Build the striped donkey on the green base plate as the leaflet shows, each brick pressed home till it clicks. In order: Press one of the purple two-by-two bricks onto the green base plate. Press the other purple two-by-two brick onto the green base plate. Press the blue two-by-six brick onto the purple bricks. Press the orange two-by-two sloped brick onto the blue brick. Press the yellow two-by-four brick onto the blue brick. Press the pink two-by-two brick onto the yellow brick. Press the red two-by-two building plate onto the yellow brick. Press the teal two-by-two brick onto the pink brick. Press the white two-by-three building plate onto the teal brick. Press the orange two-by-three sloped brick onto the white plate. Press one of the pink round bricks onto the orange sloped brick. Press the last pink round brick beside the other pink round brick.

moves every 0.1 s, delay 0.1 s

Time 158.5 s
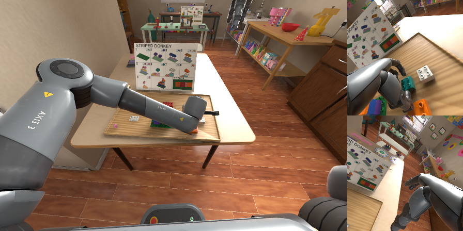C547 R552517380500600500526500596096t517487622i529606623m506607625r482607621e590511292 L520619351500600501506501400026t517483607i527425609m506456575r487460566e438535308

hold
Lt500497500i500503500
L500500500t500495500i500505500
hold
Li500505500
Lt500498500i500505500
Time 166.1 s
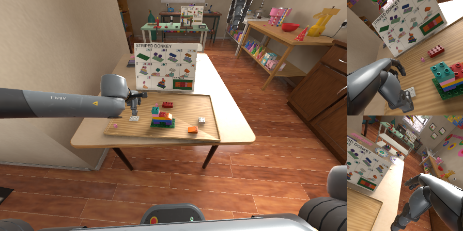C547 R552517380500600500526500596096t517487622i529606623m506607625r482607621e590511292 L448603354500600500511500401026t517483607i527425609m506456575r487460567e384526272

L485521503
L493515501
L498508500
hold
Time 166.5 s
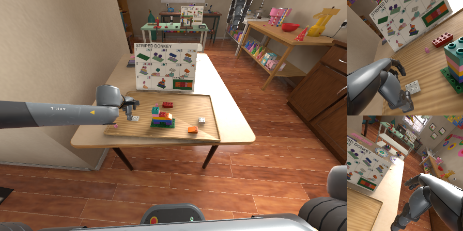C547 R552517380500600500526500596096t517487622i529606623m506607625r482607621e590511292 L443611355500600499510499401026t517483607i527425609m506456575r487460567e383529272

hold
L502506501
L504513503501500500500
L503517502e504507509
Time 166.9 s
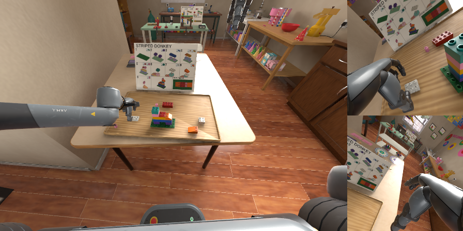C547 R552517380500600500526500596096t517487622i529606623m506607625r482607621e590511292 L443612355500600500511500401026t517483607i527425609m506456575r487460567e383529273

L501517501e503505507
L500514500
L500510499
L500505500
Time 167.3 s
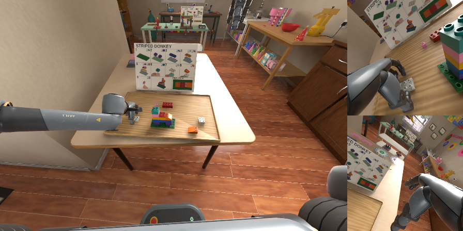C547 R552517380500600500526500596096t517487622i529606623m506607625r482607621e590511292 L444620356500600500510500401026t517483607i527425609m506456575r487460567e384533276

hold
hold
hold
Lt500495500i499505500
hold
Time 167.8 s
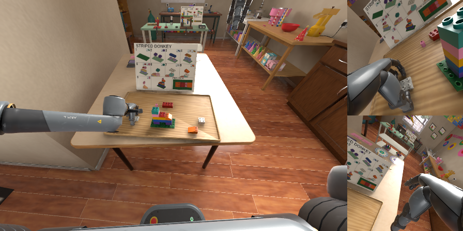C547 R552517380500600500526500596096t517487622i529606623m506607625r482607621e590511292 L444621356500600501510500401025t517482607i526426609m506456575r487460567e385533276

Li499505500
Li499505500
Lt500498500i499505500
Li499505500
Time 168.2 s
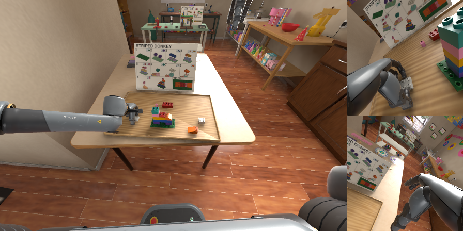C547 R552517380500600500526500596096t517487622i529606623m506607625r482607621e590511292 L444621356500600500510500401017t517477607i526433609m506456575r487460567e385533276

Lt500497500i499505500
Lt500497500i499505500
Lt500499500i500502499
Lt501497498i500504497m500500498r500500498
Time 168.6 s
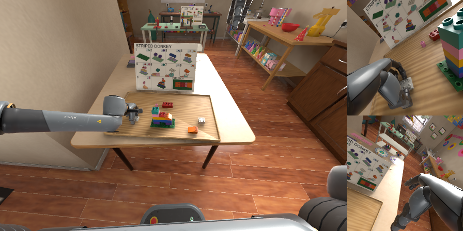C547 R552517380500600500526500596096t517487622i529606623m506607625r482607621e590511292 L444621356500600501511501401014t517476608i526435610m506456575r487460567e385533276

Lt501495498i500506496m500500497r500500497
hold
L502497499m500500497r500500497
L507490498m500500497r500500497
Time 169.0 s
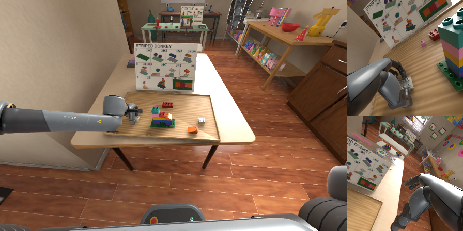C547 R552517380500600500526500596096t517487622i529606623m506607625r482607621e590511292 L444620356500600500510500401014t518476608i526434609m506456572r487460564e385533276

L514479497m500500497
L522468495m500500497r500500497
L526461494
L529458493m500500497r500500497e510479504
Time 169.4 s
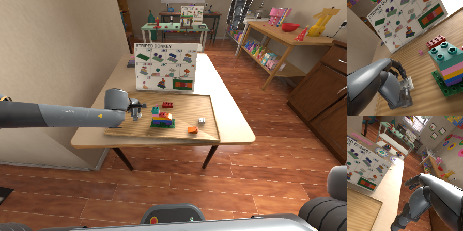C547 R552517380500600500526500596096t517487622i529606623m506607625r482607621e590511292 L452608354500600501511501401014t518476608i526434609m506456568r487459560e386528277

L530456493e513477505
L531457493m500500497r500499498e514479506
L531464493
L531475493
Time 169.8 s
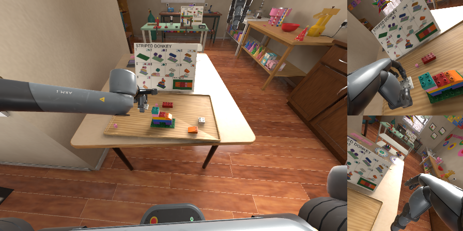C547 R552517380500600500527500596096t517487622i529606623m506607625r482607621e590511292 L465590351500600501511501401014t518476608i526434609m506456565r487459558e392519279

L526489494m500499499r500499499
L519503496
L511511498
L504513499
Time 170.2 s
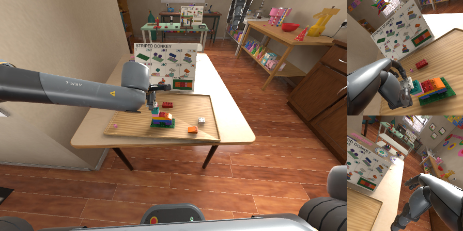C547 R552517380500600500527500596096t517487622i529606623m506607625r482607621e590511292 L474590349500600500511500401015t518476608i526434609m506455564r487458557e397518284

L500509500
hold
hold
hold
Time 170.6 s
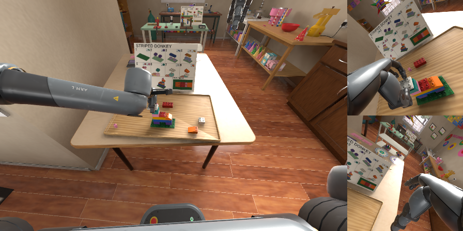C547 R552517380500600500526500596096t517487622i529606623m506607625r482607621e590511292 L474592349500600500511500401015t518476608i526434609m506455564r487458557e397520285

L501502501498501498500
L501504501497501497500
L500504501498501497500
L500504500
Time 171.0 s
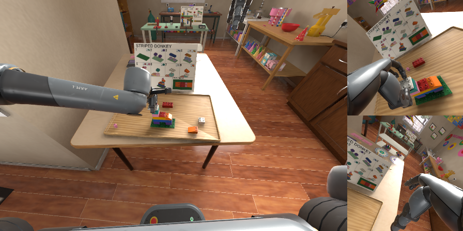C547 R552517380500600500526500596096t517487622i529606623m506607625r482607621e590511292 L475593349503600498509497400015t518476608i526434609m506455564r487458557e396520285

L500503500
L500503500
hold
hold
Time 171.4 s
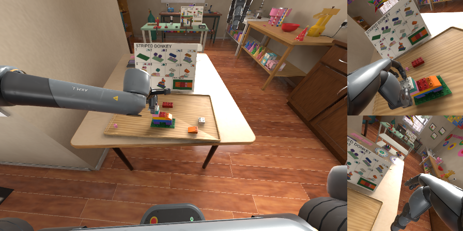C547 R552517380500600500526500596096t517487622i529606623m506607625r482607621e590511292 L475594350504600498509497400015t518476608i526434609m506455564r487458557e396521285

hold
L500504499t500491496i499510496e502498501
L500507499t501485493i499515492
L500509499t501484493i499516492
L499511500t502483493i499518492
